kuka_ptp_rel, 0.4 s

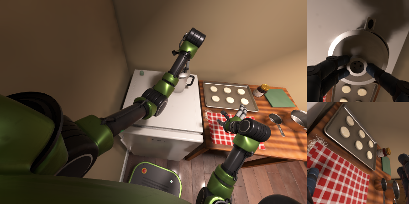R joints 12 -4 133 16 -106 25, 542 -291 968, 84 -19 -51, 36 -52 78, 126, tips 0 -75 146, 12 74 147, -12 74 147. L joints -19 52 71 -22 -91 -150, 736 39 1054, -3 -1 -100, 95 30 -3, 25, tips 0 21 145, 12 -21 147, -12 -20 147. Torso joints 584. Base. Camera 101 22 1577, 52 18 -83, 32 -95 0

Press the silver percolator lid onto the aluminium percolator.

L: PTP_REL {A1 0.61, A2 0.34, A3 -1.66, A4 0.33, A5 1.41, A6 0.00}
L: GRIP(10.2)
